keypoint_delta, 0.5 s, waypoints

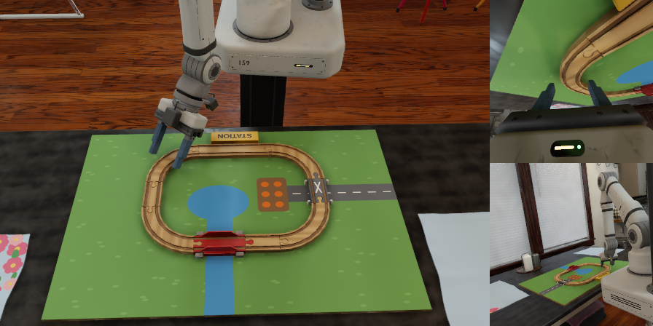R -181 789 750, -39 77 -50, 79 0 -61, 65. Camera 828, 0 74 68, 100 0 0

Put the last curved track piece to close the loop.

R500424500463500527535500471
